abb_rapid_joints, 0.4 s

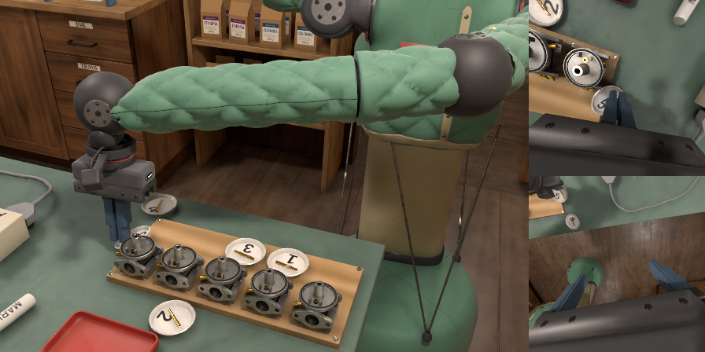R joints 19 113 1 110 118 -100 19, 516 -618 324, 0 0 -100, 0 -100 0, 110. L joints 97 -19 -96 56 -87 84 -105, 764 -452 36, 13 0 -99, 0 -100 0, 4. Torso joints 516. Camera 1318 -60 553, -81 -23 -54, -27 96 0
T_ROB_R: MoveAbsJ [19.0,113.4,0.6,110.4,118.1,-100.3,19.1], vmax, fine, tool0;
T_ROB_R: g_MoveTo 110.0;
T_ROB_L: MoveAbsJ [97.3,-19.4,-96.5,56.2,-86.8,84.1,-104.6], vmax, fine, tool0;
T_ROB_L: g_MoveTo 3.8;
Set_torso [516.3];

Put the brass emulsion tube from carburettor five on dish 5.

T_ROB_L: MoveAbsJ [97.3,-19.5,-96.5,55.9,-86.7,84.2,-104.8], vmax, fine, tool0;
T_ROB_L: g_MoveTo 14.8;
